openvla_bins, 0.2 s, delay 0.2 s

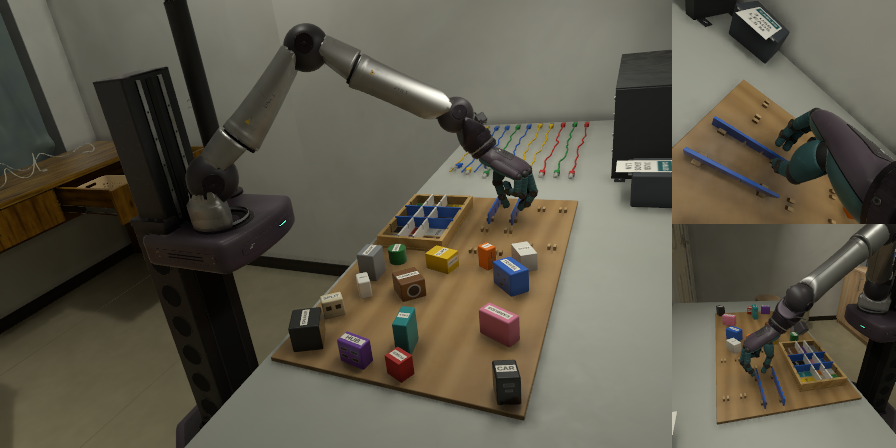R 396 -48 1123, 16 90 40, 87 6 -49, 17, tips 15 31 125, 23 62 125, 7 63 126, -10 40 66, -21 39 59. Base. Camera 1300, -17 -90 -40

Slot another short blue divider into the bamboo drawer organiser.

129 131 129 128 128 128 46 128 128 128 128 128 128 128 128 128 128 128 128 128 128 128 128 128 128
